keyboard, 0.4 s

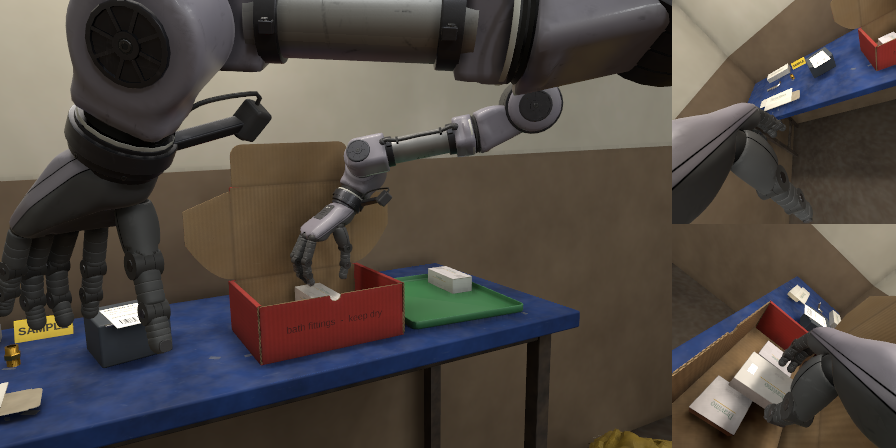R -28 261 984, 0 100 0, -89 0 -46, 57, tips 15 10 124, 24 81 125, 5 81 126, -14 81 122, -35 80 110. L -174 134 387, 0 100 0, 79 0 -61, 96, tips 15 12 123, 26 -105 124, 5 -106 125, -16 -106 122, -40 -102 103. Base. Camera 367, 0 16 99, 100 3 0

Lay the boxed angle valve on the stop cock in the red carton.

R> d78 r27 w26 e1 z6 index 0 2 0 middle 0 2 0 ring -1 3 0 little -1 4 0
